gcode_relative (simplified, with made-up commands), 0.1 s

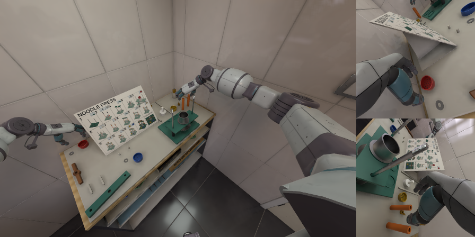R 847 -271 1001, 50 3 -87, -6 100 0, 78, tips 21 9 154, 33 107 155, 9 107 155. L 707 495 915, 16 12 -98, -57 82 1, 70, tips 21 -13 153, 34 -103 154, 9 -103 155. Base. Head -15 46. Camera 119 -21 1540, 67 -18 -72, -26 -97 0

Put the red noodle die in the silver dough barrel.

T1 G91 G1 X0.0 Y0.0 Z0.0 A0.0 B0.0 C0.0 S78.4
T2 G91 G1 X-2.3 Y-4.3 Z-6.6 A0.0 B0.0 C0.0 S69.9
